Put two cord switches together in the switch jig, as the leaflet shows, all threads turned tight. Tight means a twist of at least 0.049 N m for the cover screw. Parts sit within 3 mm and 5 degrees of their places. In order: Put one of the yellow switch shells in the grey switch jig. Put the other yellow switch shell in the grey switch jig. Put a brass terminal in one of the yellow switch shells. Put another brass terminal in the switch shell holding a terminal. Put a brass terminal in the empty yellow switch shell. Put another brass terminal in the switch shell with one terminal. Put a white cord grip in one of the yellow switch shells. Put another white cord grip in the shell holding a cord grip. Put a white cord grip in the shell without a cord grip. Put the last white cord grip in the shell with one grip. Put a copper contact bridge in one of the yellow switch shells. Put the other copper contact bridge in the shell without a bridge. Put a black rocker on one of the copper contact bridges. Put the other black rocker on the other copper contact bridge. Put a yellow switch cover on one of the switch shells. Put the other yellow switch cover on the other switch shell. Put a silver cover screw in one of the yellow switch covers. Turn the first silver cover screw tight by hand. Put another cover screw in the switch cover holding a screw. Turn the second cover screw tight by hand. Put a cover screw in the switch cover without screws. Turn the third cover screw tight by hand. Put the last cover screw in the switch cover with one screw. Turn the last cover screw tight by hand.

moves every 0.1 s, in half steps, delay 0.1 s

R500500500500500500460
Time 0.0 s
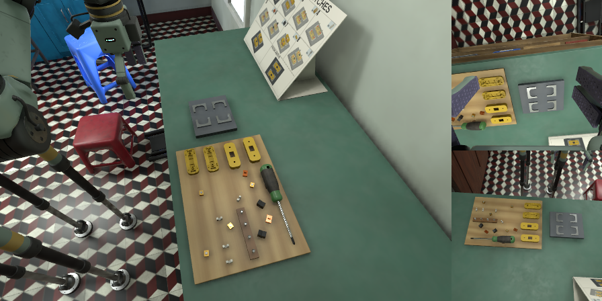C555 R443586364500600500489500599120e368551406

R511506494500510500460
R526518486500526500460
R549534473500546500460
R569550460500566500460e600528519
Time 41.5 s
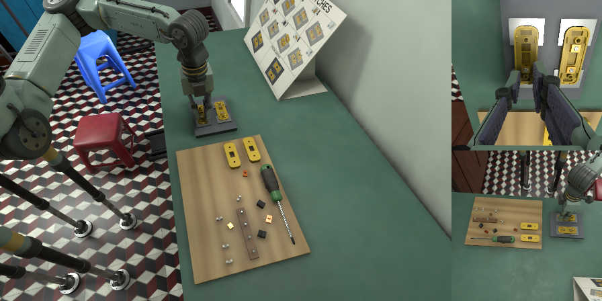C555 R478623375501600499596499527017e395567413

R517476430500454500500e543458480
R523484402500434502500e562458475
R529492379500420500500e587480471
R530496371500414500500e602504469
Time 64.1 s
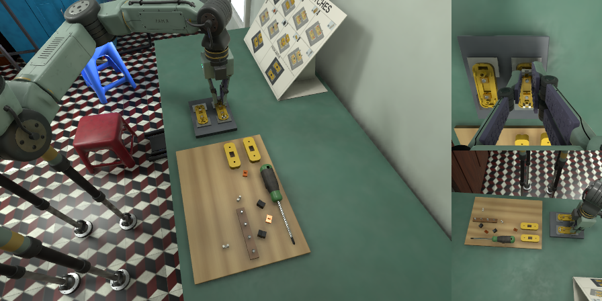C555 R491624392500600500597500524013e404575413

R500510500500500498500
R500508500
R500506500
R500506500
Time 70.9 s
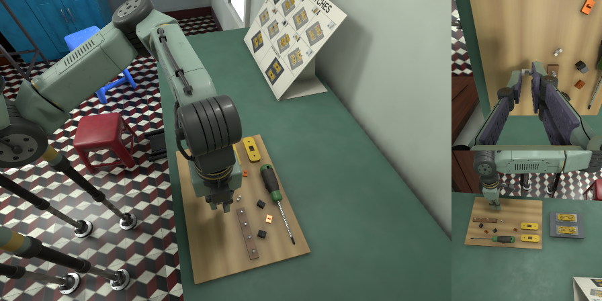C555 R492617307501600500597499524013e447563385

R472500643e401514592
R472500641e399518582
R472502641e396522573
R472504643e393524565
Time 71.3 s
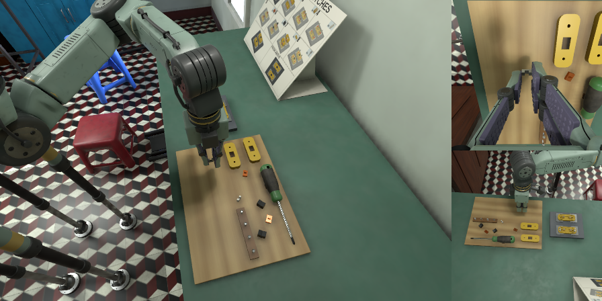C555 R486617336500600499597500524013e426567403

R472504641e397524553
R473508638e400526544
R475514626e414526531
R482526594e436524521
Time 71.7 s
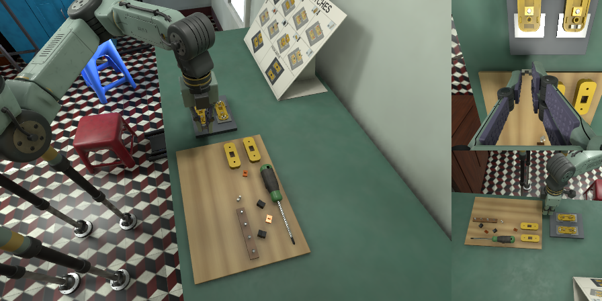C555 R480619364500600499597500524013e405572412

R489532559
R496526526
R500514510
hold
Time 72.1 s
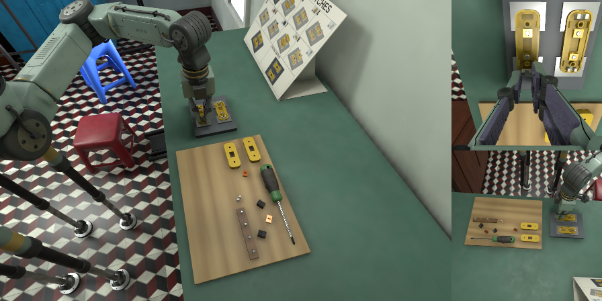C555 R479624372500600500597500524013e400576414

hold
R500500498
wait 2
R500504500
R500506500
R500508500
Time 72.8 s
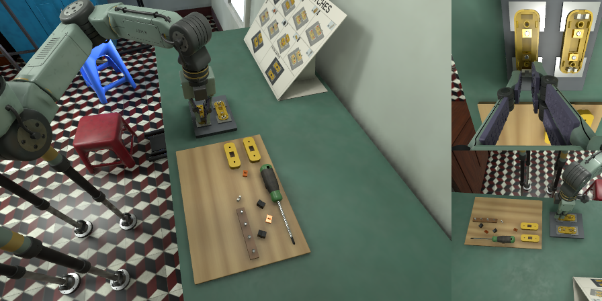C555 R479624371500600500597500524013e400576414

R500508500500500502500
R500508500
R500506500
R500506500
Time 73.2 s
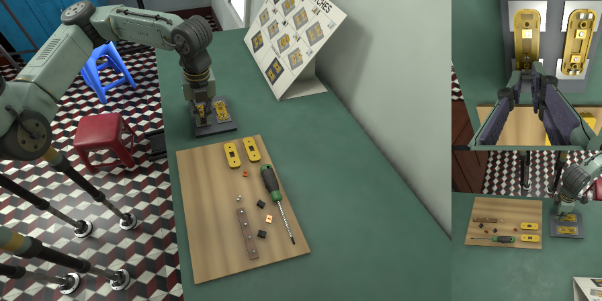C555 R479626372499600500597501524013e401577414

R500506500
hold
R500502500
hold
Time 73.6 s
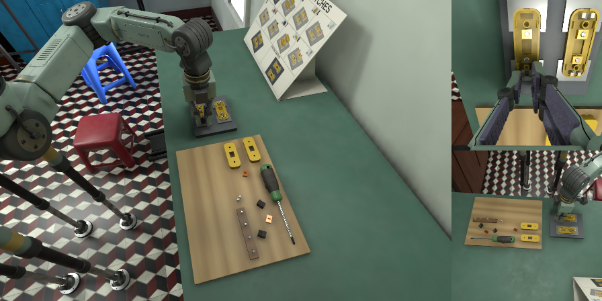C555 R479627372499600500597501524013e401577414

hold
R500500500500500500510
R498500500500500500506
hold
R500502500
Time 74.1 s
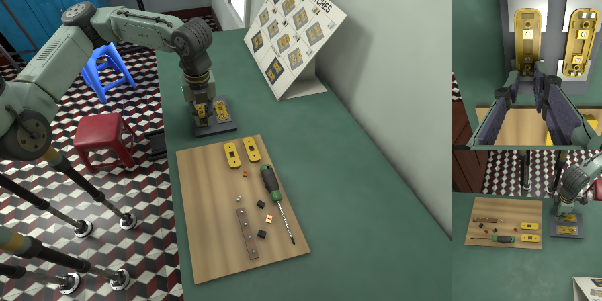C555 R479627372499600500597501524019e400577414

hold
hold
R500490500
R503478496500498500500
R509468479500492500500
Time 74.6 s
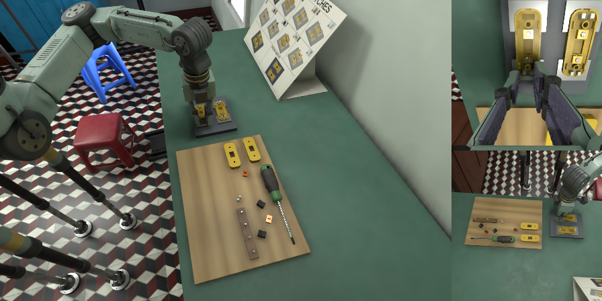C555 R479625371499600500597501524019e401577414

R517470456500484500500e536472487
R532478422500474500500e562462477
R545484391500464500500e586462467
R551492374500456500500e602466455
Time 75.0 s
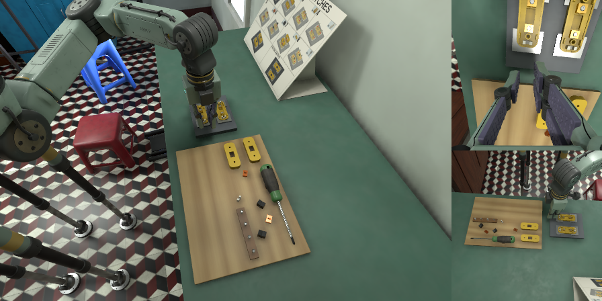C555 R485620357499600500591501541019e413570409

R553498366500454500500e608468444
R553500364498452498500e607472433
R553502364498452498500e604476425
R549506374500456498500e595482421
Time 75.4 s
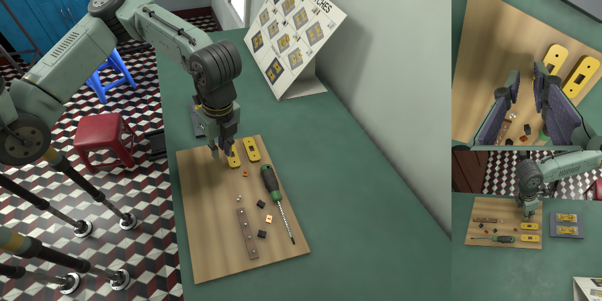C555 R496620330499600500573500568019e435564396

R547512380500458498500e587486418
R536522408498468498500e564498437
R525526443498478498500
R512522475
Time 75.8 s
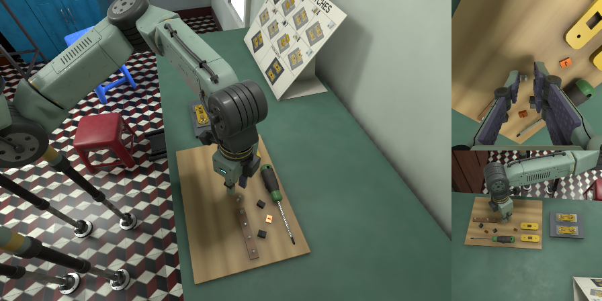C555 R503623311500600500556500583019e449562383

R503514492
R500506500
hold
hold
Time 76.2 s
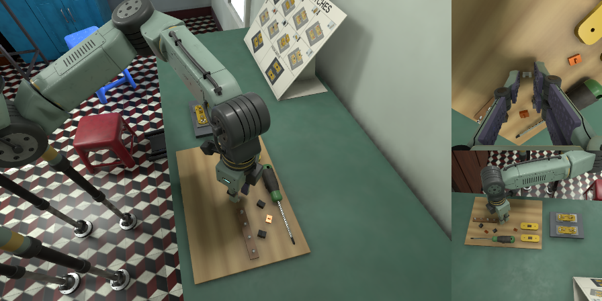C555 R504625310500600500555500584019e450563382

R500508502500498500500
R500516502
R500520502
R500516500
R500510500
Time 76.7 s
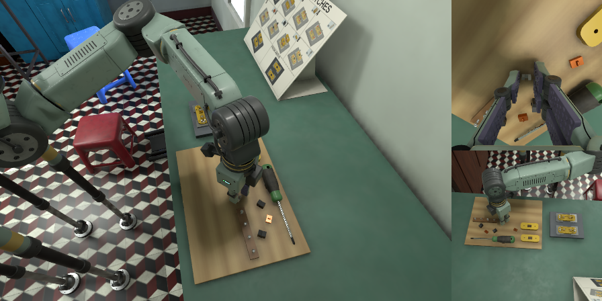C555 R504628310500600500554500584019e450565383

R500508500
hold
hold
hold
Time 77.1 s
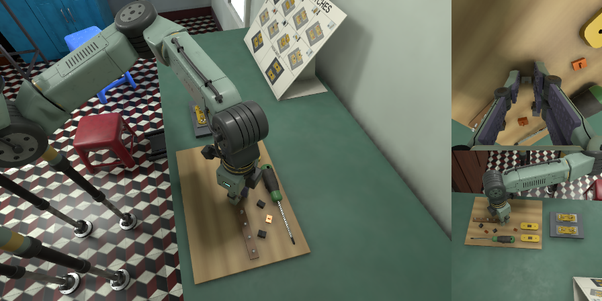C555 R504629310500600500554500584019e450566383

R500500500500500500491
hold
hold
hold
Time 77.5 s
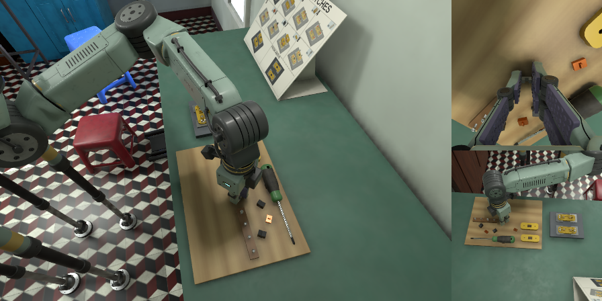C555 R504629310500600500554500584013e450566383

R500500500500500500495
hold
hold
hold
R500488500
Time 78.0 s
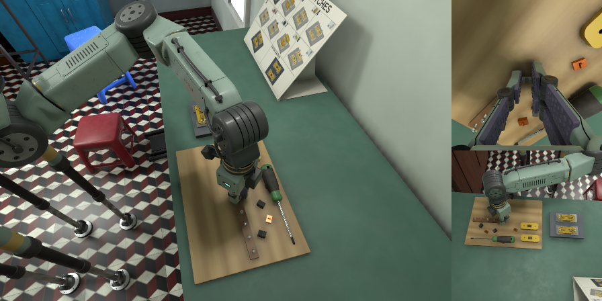C555 R504629310500600500554500584013e450566383

R500474502
R496460512500502500500e487478504
R490456527500506500500e475476516
R479458561500516500500e453484541
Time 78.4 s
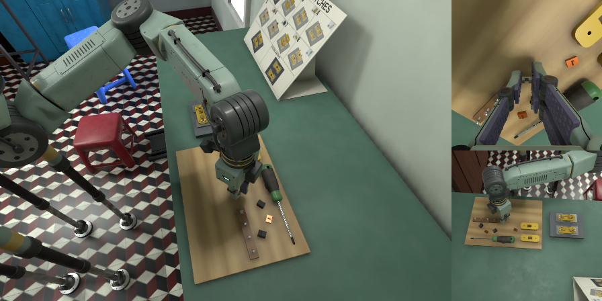C555 R503623312501600500556500583013e448562384

R467466594500526502500e432496564
R458478619500532502500e413508578
R455490625500532502500e408516575
R454496631502534500500e402522570
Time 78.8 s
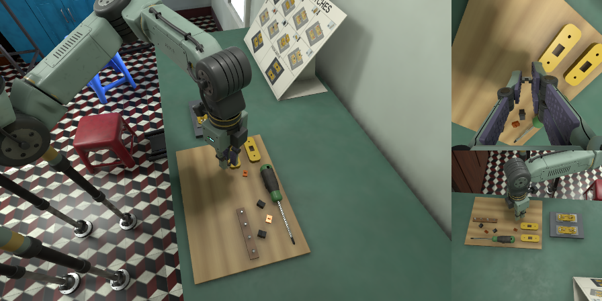C555 R495617334500600500571500570013e431563398

R454500627502534500500e402526562
R454502629502534502500e401526554
R454502631500534502500e400528546
R454502631500536502500e405528536
